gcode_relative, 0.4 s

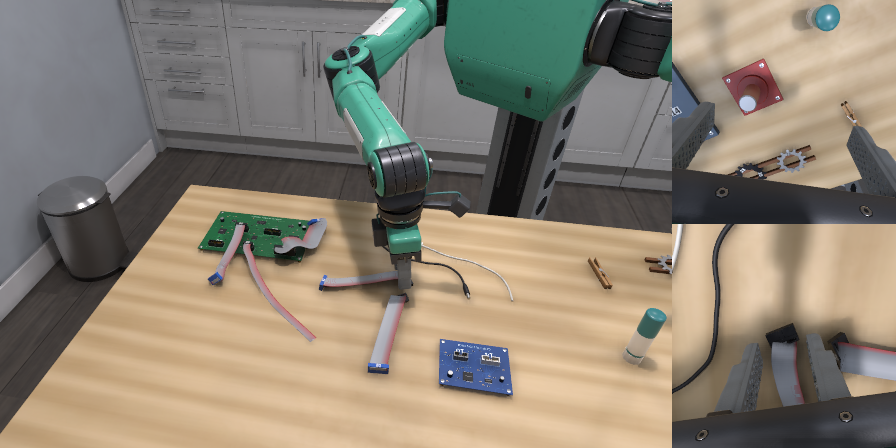R 661 149 23, -8 7 -99, 68 73 -1, 37. L 464 522 188, 0 0 -100, 0 -100 0, 110. Camera 1176 503 603, -56 -56 -61, -70 71 -1

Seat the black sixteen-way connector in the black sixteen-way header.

T1 G91 G1 X0.4 Y0.1 Z1.7 A13.9 B14.7 C1.8 S37.2
